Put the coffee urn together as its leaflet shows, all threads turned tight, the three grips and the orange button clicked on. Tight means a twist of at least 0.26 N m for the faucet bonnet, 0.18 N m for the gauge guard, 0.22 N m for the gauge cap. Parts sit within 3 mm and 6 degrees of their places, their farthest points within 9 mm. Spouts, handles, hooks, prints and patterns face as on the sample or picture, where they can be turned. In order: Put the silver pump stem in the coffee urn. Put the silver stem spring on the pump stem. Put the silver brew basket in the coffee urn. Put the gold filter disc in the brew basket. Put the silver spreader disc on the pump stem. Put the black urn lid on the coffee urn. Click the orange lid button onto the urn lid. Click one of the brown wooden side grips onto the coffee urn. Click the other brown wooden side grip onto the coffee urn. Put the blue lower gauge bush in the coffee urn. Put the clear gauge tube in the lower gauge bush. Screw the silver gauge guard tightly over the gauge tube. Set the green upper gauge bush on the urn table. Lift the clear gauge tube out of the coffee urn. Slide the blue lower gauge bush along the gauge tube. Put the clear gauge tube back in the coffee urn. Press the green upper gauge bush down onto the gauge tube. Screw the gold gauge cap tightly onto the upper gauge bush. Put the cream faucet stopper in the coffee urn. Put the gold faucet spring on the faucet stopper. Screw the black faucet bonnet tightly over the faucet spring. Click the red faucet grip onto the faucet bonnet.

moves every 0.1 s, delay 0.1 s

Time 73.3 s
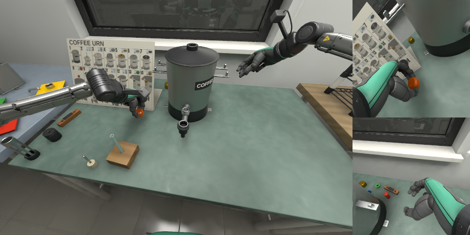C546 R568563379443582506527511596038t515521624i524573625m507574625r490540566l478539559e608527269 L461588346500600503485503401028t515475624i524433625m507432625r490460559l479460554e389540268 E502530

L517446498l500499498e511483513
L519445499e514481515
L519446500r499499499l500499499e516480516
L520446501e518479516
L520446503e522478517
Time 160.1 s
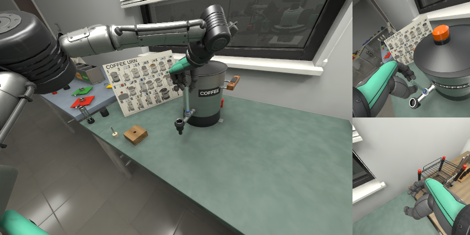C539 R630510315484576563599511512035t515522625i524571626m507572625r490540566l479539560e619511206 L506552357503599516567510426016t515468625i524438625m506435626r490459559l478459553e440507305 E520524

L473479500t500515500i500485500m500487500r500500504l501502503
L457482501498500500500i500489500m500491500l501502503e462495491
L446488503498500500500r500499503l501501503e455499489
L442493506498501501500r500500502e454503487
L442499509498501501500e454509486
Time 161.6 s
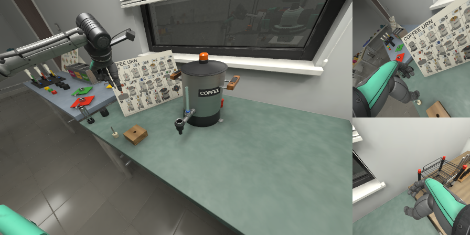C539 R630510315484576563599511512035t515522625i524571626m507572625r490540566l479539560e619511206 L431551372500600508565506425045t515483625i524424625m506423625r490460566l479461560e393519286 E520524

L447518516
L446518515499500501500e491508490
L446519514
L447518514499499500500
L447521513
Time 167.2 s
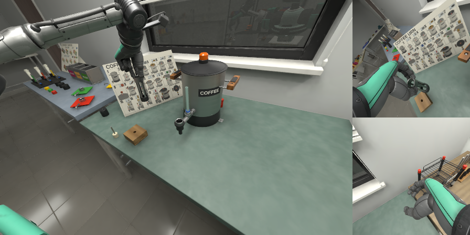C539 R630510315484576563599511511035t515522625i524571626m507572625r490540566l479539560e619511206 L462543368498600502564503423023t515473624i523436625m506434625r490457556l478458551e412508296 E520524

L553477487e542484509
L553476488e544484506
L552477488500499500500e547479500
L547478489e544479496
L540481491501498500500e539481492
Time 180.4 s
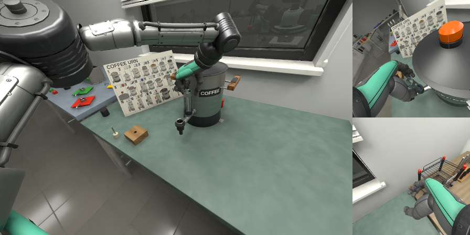C539 R630510315485576563599511511035t515522625i524571626m507572625r490540566l479539560e619511206 L509558360504599514584504446030t515474624i523431626m506428626r490460565l478461559e450505304 E520524

L471498477e464490496
L478498464i500499500l500500501e469488494
L497500468t495496499
L518500493
L530501522
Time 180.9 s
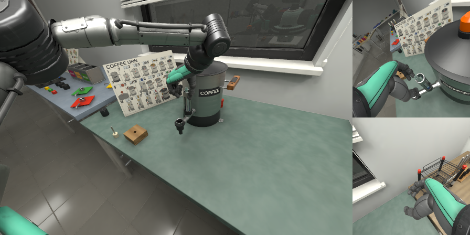C539 R630509315485576563599511512035t515522625i524571626m507572625r490540566l479539560e620511206 L503558351505599515584504445028t515475624i524432625m507432625r490460565l478461559e442502303 E520524

L522501536i500501500
L503501530i500509499
L484500507m500507499e485498500
L471499478i500501500r500500501e464490496
L478498464i500499500m500501500
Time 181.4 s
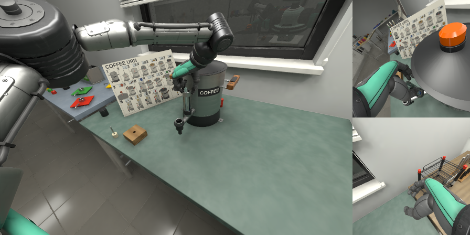C539 R630510315484576563599511512035t515522625i524571626m507572625r490540566l479539560e619510206 L505558360505599514584504446028t517476624i523432625m506432625r490460565l478461560e448505304 E520524

L497499469t495496500m500499500
L518500492m500499500
L529501519
L520501527t500495500m500505500
L504501515t500494500i501503499
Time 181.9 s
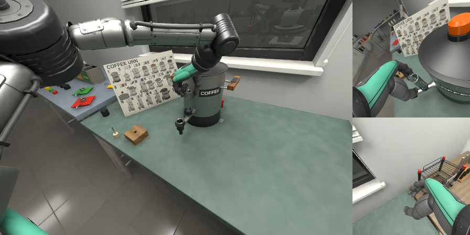C539 R630510315485576563599511511035t515522625i524571626m507572625r490540566l479539560e619511206 L507558356504599514584504447033t515475625i523424626m506428626r490460566l478461560e447504304 E520524

L493500501m501503499e490497499
L493499496t500496500m500502498e491495498
L497499497500500500500t500493498i500505500m500507498r500500499
L499499500t502477491i499513497m499515495r500500497l501500498
Lt503470487i498516496m499518494
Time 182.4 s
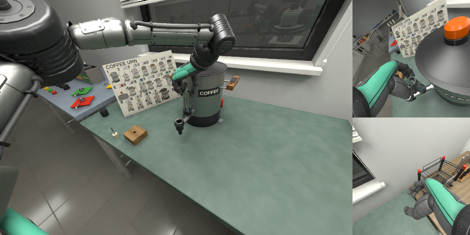C539 R630510315484576563599511512035t515522625i524571626m507572625r490540566l479539560e619511206 L506559357504599514584504446024t516469625i523430625m507430626r490460566l478461560e447504304 E520524

Lt502475490i499510497m499515494r500500497l501500497
Lt502471488i499511497m500516494r500500497
L499499500500501500500t503465484i498515496m500519493l500500498
L499499500500508500500t504462481i498516495m499521491r500500497l500500498
L498499501500515500500t504460479i498517494m499522490l500500498
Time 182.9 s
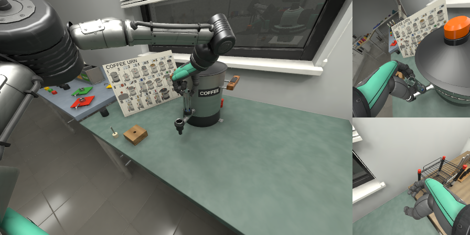C539 R630510315484576563599511512035t515522625i524571626m507572625r490540566l479539560e619511206 L506559357504599514583504445022t516469624i523432625m506432626r491460561l479460556e447504303 E520524

L498499501500519500500r500500497l500499498
L498499501500520500500l500499498
L498499502500520500500
L499499502500520500500t500461479m500519492r499499498l500499498
L499499502501521499500e477499496
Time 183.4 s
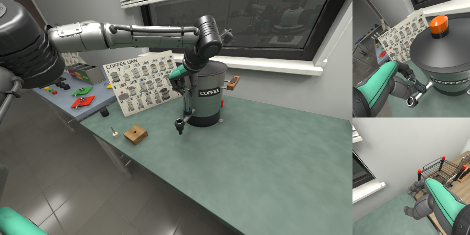C539 R630510315484576563599511512035t515522625i524571626m507572625r490540566l479539560e619511206 L506559357508599511561504421020t520469624i524434624m505434625r491460558l479459553e438504303 E520524

L499499502501520499500t497461479r500499499
L498499502500516500500m502519492r500498499
L498499502500510500500
L498499502500508500500t494462480i498513496
L499499502500507499500
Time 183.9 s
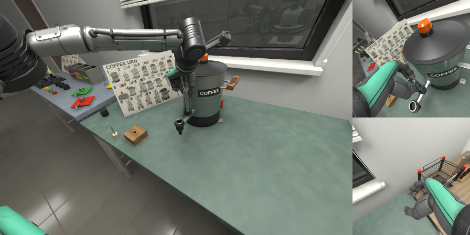C539 R630510315484576563599511512035t515522625i524571626m507572625r490540566l479539560e619511206 L506559357511599509539504408018t522468624i524436624m506433625r490458556l478459551e429504302 E520524

L497499501500507500500
L497499501500508500500
L496499501500512500500t494461479i498509497
L496499501500516500500
L495499501500519500500
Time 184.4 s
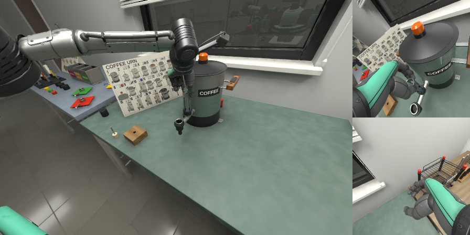C539 R630510315484576563599511512035t515522625i524571626m507572625r490540566l479539560e619511206 L506559357513599507523504403016t520467624i523439623m507433625r490458556l478459551e425506301 E520524

L494499502500519500500e481505495
L493499502500515500500t492465481m498521491
L492499502500510500500t500467481i499509496m498521490
L491499503500507500500
L491499503500506500500
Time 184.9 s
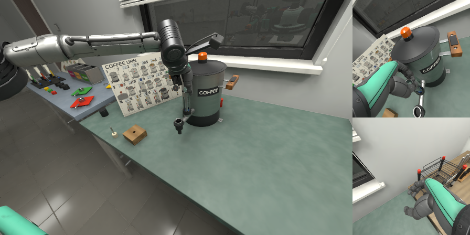C539 R630510315484576563599511512035t515522625i524571626m507572625r490540566l479539560e618510206 L507558357514599504497504400000t524452618i522444621m506434625r490458556l478459551e418508300 E520524

L492499500499506500500t495482490i499510497m499521491
L492499499499505500500t495483491
L493499499500503500500t494482490i499512496m498520491
L493499499t494481489i498514495m498521490
Li498515494m499521489
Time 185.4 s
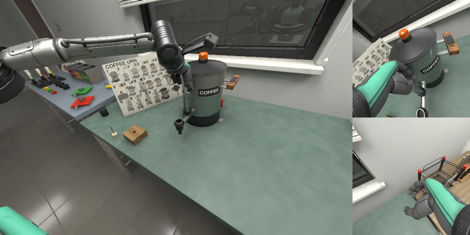C539 R630510315484576563599511512035t515522625i524571626m507572625r490540566l479539560e618510206 L507558357515599503488505401000t527446616i523440623m506438625r490458556l478458551e416509299 E520524

Lt494481488i498517493m498521489
Lm498521489
L495500498498495501500
L497500498497488501500
L499500498497482501500t493481488
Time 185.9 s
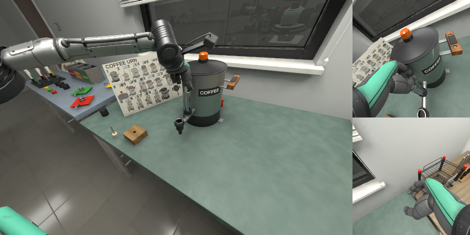C539 R630510315484576563599511512035t515522625i524571626m507572625r490540566l479539560e619510206 L506558358515599503492504400000t529445616i523440624m504442624r490458556l478458551e416509299 E520524

L500500499498479501500e521490504
L501501498499478501500i497518493
L502501497500478501500t494482488i497520493
L502501497500479501500m500514492
L502501497499479500500t495482488i498521492
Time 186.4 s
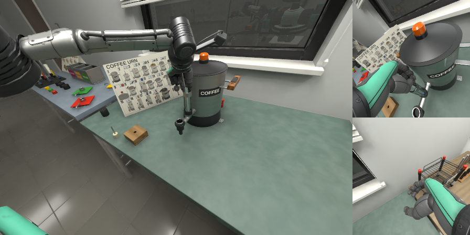C539 R630510315484576563599511511035t515522625i524571626m507572625r490540566l479539560e619511206 L506558360512599507527503404000t526443617i523438625m505447623r490458556l478458551e426506301 E520524

L503500496499479500500t495481488m499515492e525494503
L505499496500479500500t495480487e525494502
L506499497500479501500i496521491e526496502
L506500498500479501500i495522491r500499500e528499503
L506500498500479500500t497485490i496519492m498512493e526500502
